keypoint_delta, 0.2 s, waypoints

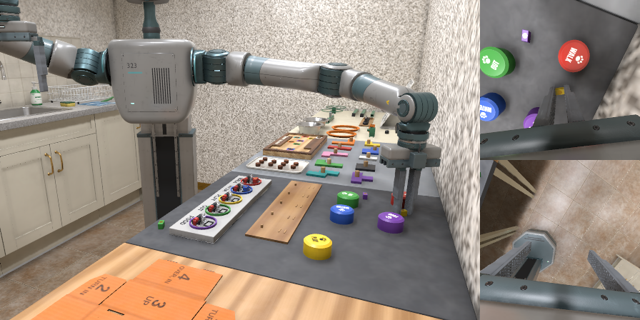R -600 71 975, 0 100 0, -100 0 0, 128. L 414 369 837, 0 100 1, 100 0 7, 19. Base. Camera 387, 0 27 96, 100 0 0

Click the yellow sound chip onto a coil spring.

R500500500500500500500500500 L500495501481499497519499499 B500500500
